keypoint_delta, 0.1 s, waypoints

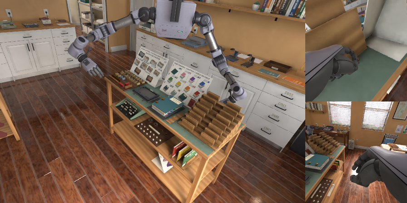R -308 560 1099, 50 85 18, 55 -15 -82, 14, tips 15 32 125, 22 62 125, 5 61 126, -11 40 66, -27 37 60. L 599 832 1161, -10 96 25, 93 0 37, 0, tips 33 -78 95, 26 -110 121, 5 -41 64, -11 -38 59, -27 -36 54. Base. Camera 867, 5 56 82, 100 -8 0

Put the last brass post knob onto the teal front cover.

R499501500500499504505497496t500500500i500500500r500500499l500500500 L500514501500500496500500496t500500500i500500500m500501501r500500500l500500500 B500500500
